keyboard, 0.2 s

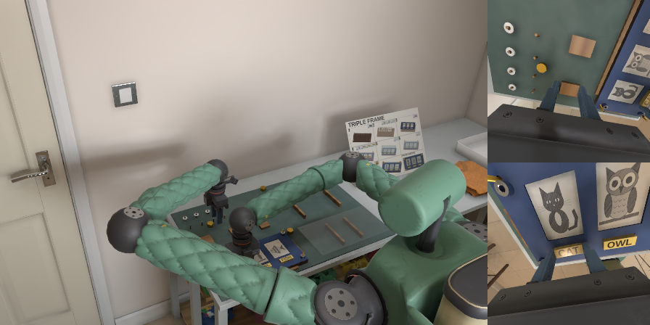R 10 1147 1112, 1 99 -15, 89 6 46, 51. L -87 1084 1332, 0 100 0, 46 0 -89, 36. Base. Camera 1188, 1 53 85, 100 -1 0

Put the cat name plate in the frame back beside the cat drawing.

R> f1 s2 i3 x6
